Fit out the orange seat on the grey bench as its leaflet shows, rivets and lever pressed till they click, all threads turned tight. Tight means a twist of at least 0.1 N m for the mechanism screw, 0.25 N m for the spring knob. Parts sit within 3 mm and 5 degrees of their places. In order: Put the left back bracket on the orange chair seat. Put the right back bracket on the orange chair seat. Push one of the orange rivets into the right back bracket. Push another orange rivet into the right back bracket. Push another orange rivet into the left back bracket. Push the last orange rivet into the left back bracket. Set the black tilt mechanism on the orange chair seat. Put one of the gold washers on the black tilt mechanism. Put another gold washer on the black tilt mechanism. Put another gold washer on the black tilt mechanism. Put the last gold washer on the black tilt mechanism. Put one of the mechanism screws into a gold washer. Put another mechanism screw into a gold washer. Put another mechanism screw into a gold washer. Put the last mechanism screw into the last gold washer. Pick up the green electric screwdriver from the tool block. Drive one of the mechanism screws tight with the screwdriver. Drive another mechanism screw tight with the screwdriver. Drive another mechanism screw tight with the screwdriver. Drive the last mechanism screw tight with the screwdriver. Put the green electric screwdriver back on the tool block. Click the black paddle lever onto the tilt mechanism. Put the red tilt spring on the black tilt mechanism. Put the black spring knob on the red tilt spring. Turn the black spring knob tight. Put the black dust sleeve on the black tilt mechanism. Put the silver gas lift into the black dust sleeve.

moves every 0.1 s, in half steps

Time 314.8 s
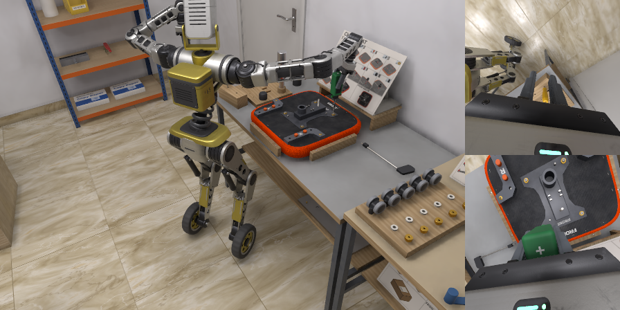C538 R601718652468594490471500596042e572667602 L420696747500600500539500592026e357673732

R499510498
hold
R500510500
R500510500
hold
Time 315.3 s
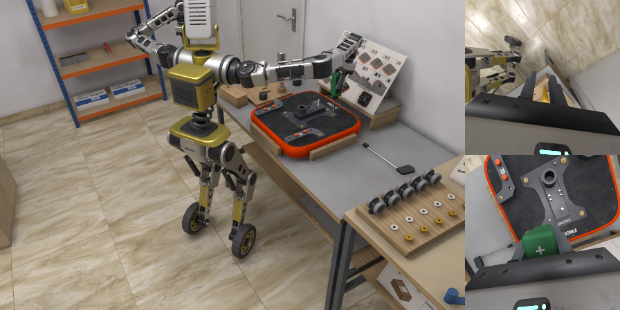C538 R601718652468594490471500596042e572667602 L420696747500600500539500592026e357673732

hold
hold
hold
hold
hold
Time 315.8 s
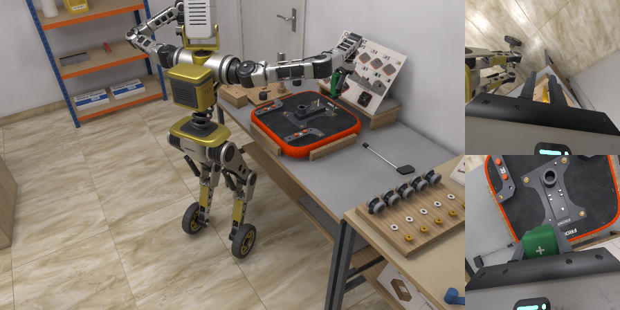C538 R601718652468594490470500595042e572667602 L420696747500600500539500592026e357673732

hold
hold
R500506500
Re499496498
hold
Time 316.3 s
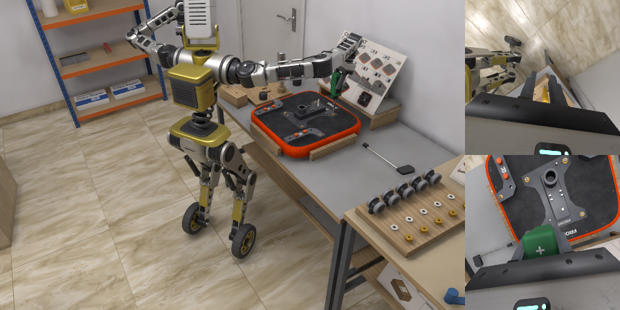C538 R601718652468594489469500595042e572667602 L420696747500600500539500592026e357673732

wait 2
R500506500502502501500
R501502498502500501500
R498484499
R491464502500500500500
R462446508500498500500
